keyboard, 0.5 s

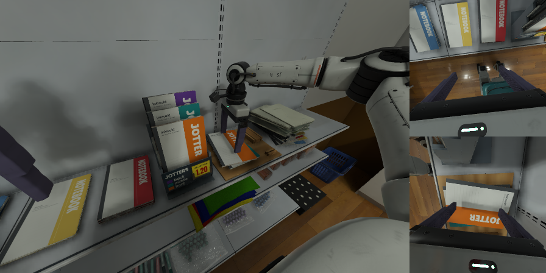R 106 351 459, 0 100 0, -28 0 96, 128. L -270 154 68, 0 100 0, 88 0 47, 128. Base. Head -28 36. Camera 417, 0 59 81, 100 0 0

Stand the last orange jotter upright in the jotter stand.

R> d1 f21 s1 e1
